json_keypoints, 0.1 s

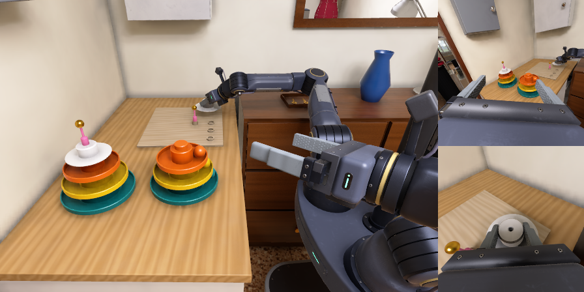R 429 -644 74, 53 -63 -57, -77 -64 0, 52. L 356 177 327, 67 -74 -7, -72 -63 -28, 110. Base. Camera 476 495 526, -7 -85 -52, -100 9 -1
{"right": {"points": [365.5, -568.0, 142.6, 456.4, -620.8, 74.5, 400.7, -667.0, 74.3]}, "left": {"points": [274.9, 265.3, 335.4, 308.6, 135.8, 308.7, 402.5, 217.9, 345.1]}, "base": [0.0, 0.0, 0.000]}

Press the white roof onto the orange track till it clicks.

{"right": {"points": [360.2, -543.5, 186.8, 450.1, -594.8, 118.6, 404.1, -637.1, 118.4]}, "left": {"points": [274.9, 265.5, 335.2, 308.5, 135.9, 308.6, 402.5, 218.1, 345.0]}}
